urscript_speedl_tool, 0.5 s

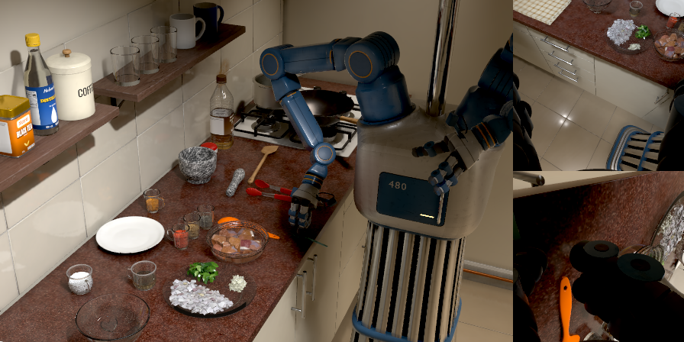R 129 1125 1811, -35 70 -62, -33 -71 -62, 20, tips 0 -53 118, 15 -10 107, -15 -10 107. L 393 746 1445, -85 53 -7, -11 -4 99, 115, tips 0 72 116, 15 -71 117, -15 -71 117. Camera 1191, 0 47 88, 100 -1 0

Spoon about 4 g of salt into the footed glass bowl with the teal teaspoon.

speedl(in_tool([0.118, -0.037, -0.054, -0.50, -0.13, -0.17]), a=5) # right
rq_move(219) # right
set_thumb([0.000, -0.002, -0.008]) # right
set_index([0.000, 0.000, 0.000]) # right
set_middle([0.000, 0.000, 0.000]) # right
speedl(in_tool([0.000, 0.000, 0.000, 0.00, 0.00, 0.00]), a=5) # left
rq_move(0) # left
set_thumb([0.000, 0.000, 0.000]) # left
set_index([0.000, 0.000, 0.000]) # left
set_middle([0.000, 0.000, 0.000]) # left
